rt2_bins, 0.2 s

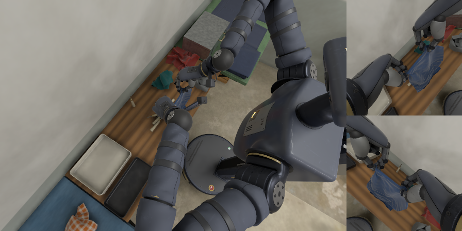R 431 -13 273, -3 17 -99, 97 24 1, 0, tips 16 44 122, 23 56 125, 6 55 124, -10 43 56, -22 42 51. L 430 107 274, -5 -16 -98, -92 39 -2, 0, tips 17 -45 122, 24 -57 126, 5 -53 124, -10 -43 56, -22 -42 51. Base. Camera 311 347 876, 14 -35 -92, -85 -52 7

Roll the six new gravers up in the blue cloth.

0 110 128 122 128 130 128 255 128 128 128 128 128 128 128 128 128 128 128 128 128 128 128 110 127 121 129 131 129 255 128 128 128 128 128 128 128 128 128 128 128 128 128 128 128 128 128 128
